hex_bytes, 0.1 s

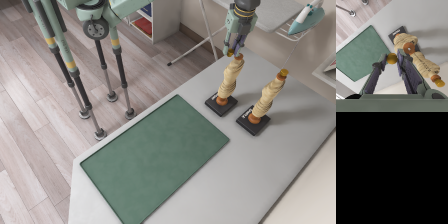R 253 569 668, 0 100 0, 99 0 16, 26. Base. Camera 937, 3 83 56, 100 -4 0

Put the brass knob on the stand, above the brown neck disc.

8108A38097F8805757D8D800800800
